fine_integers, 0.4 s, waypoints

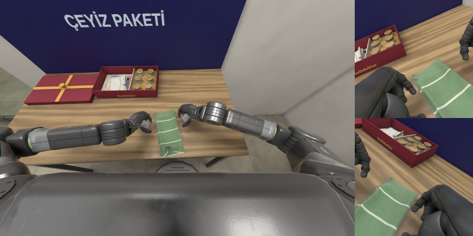R 348 -21 84, -11 28 -95, 93 37 0, 26, tips 15 19 124, 15 75 125, 6 43 74, -10 41 66, -21 39 60. L 317 136 83, 1 -31 -95, -100 -5 0, 24, tips 15 -20 124, 15 -74 125, 6 -44 74, -10 -41 66, -21 -39 59. Base. Head 0 60. Camera 63 1 616, 49 0 -87, 0 -100 0
34771,-2140,8439,-16192,-23780,-2527,2574,1513,1864,12441,1514,7527,12534,640,4348,7398,-988,4077,6583,-2140,3925,5952,31675,13622,8345,21104,-20005,3287,2412,1508,-1970,12426,1539,-7402,12502,609,-4362,7424,-966,-4063,6577,-2127,-3871,5930,0,0,0,2,10460

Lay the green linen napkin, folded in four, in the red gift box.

33096,565,3973,-16594,-22718,-2977,3227,1519,1438,12433,1512,7903,12525,636,4350,7411,-1003,4076,6533,-2113,3916,5961,31534,9432,3941,21285,-19095,3817,3261,1510,-1436,12423,1532,-7977,12557,601,-4363,7435,-968,-4055,6507,-2100,-3903,5879,1,-1,0,-1,10455
